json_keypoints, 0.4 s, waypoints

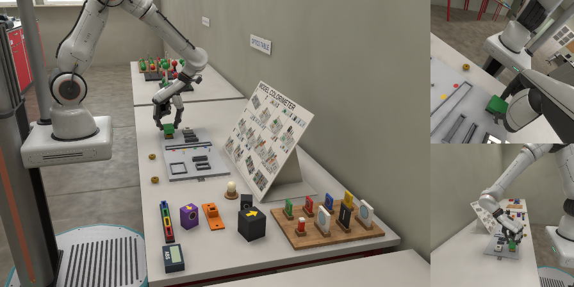R 414 89 64, 1 -1 -100, -100 0 -1, 19, tips 21 39 176, 21 96 178, 10 63 89, -14 61 79, -31 59 72. Base. Camera 280 -1331 592, 21 89 -40, 97 -23 -1
{"arm": {"points": [412.3, 90.3, 183.7, 433.4, 89.5, 64.0, 394.3, 89.4, 63.5], "thumb": [21.3, 39.1, 175.9], "index": [21.1, 95.6, 177.7], "middle": [9.5, 63.5, 88.8], "ring": [-14.2, 61.1, 79.2], "little": [-31.1, 59.3, 72.5]}, "base": [0.0, 0.0, 0.000]}

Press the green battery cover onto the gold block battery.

{"arm": {"points": [412.0, 91.0, 181.2, 424.8, 90.6, 61.3, 401.9, 90.2, 61.1], "thumb": [24.5, 72.8, 164.3], "index": [26.8, 61.5, 165.8], "middle": [9.6, 63.5, 88.8], "ring": [-14.4, 61.5, 78.7], "little": [-30.5, 59.3, 72.6]}, "base": [0.1, 0.1, 0.000]}
